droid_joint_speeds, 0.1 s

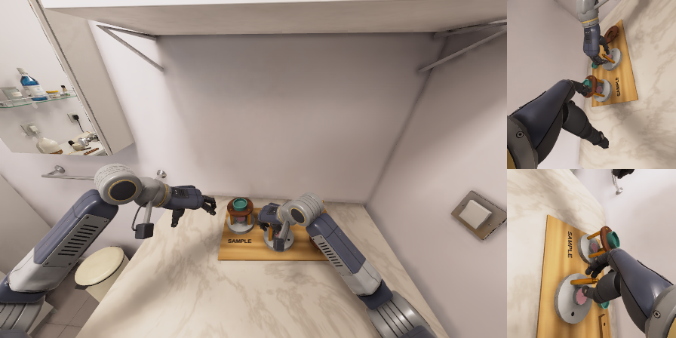R joints 20 47 -53 95 38 -80 -20, 537 -31 94, 24 -14 -96, 50 86 0, 23, tips 15 28 125, 24 65 126, 6 65 126, -9 40 66, -22 39 59. L joints 61 69 -59 110 79 -83 -26, 478 212 206, 26 12 -96, -50 87 -3, 96, tips 15 12 123, 23 -106 124, 6 -106 125, -10 -40 66, -21 -39 60. Torso joints 575. Base. Camera 123 6 609, 85 5 -53, 6 -100 0

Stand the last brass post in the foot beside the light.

[-0.05, 0.18, 0.10, 0.04, 0.11, -0.17, 0.07, 0.76, 0.000, 0.000, 0.000, 0.000, 0.000, 0.000, 0.000, 0.000, 0.000, 0.000, 0.000, 0.000, 0.000, 0.000, 0.000, 0.00, 0.00, 0.00, 0.00, 0.00, 0.00, 0.00, 0.00, 0.000, 0.000, 0.000, 0.000, 0.000, 0.000, 0.000, 0.000, 0.000, 0.000, 0.000, 0.000, 0.000, 0.000, 0.000, 0.000, 0.000, 0.000, 0.00]
